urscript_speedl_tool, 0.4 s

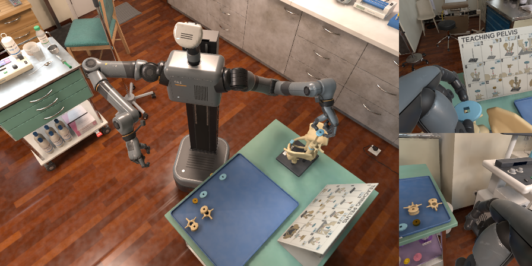R -287 1164 658, 46 89 3, -5 6 -100, 28, tips 17 16 108, 27 77 109, 6 43 74, -13 40 67. L 539 1096 744, -38 87 -31, -77 -11 63, 16, tips 17 -23 107, 26 -67 109, 6 -44 68, -13 -42 60. Base. Camera 1389, -3 82 57, 100 3 0

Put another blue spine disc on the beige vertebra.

speedl(in_tool([0.000, 0.000, 0.000, 0.00, 0.00, 0.00]), a=5) # right
rq_move(182) # right
set_thumb([0.000, 0.000, 0.000]) # right
set_index([0.000, 0.000, 0.000]) # right
set_middle([0.000, 0.000, 0.000]) # right
set_ring([0.000, 0.000, 0.000]) # right
speedl(in_tool([-0.032, -0.008, 0.057, 0.00, 0.00, 0.00]), a=5) # left
rq_move(218) # left
set_thumb([0.000, 0.000, 0.000]) # left
set_index([0.000, 0.000, 0.000]) # left
set_middle([0.000, 0.000, 0.000]) # left
set_ring([0.000, 0.000, 0.000]) # left
set_base([0.000, 0.000, 0.000])
